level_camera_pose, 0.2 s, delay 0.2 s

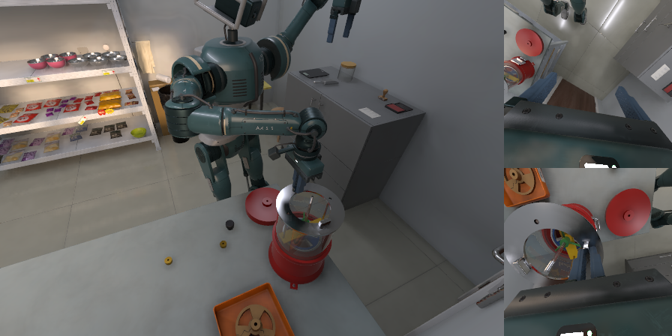R 142 487 472, 0 100 0, -39 0 92, 9. L 325 198 972, 0 100 0, 70 0 72, 110. Base. Camera 775, 1 66 75, 100 -1 0
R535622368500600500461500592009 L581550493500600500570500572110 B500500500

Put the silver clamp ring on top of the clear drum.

R535624368500600499461501592000
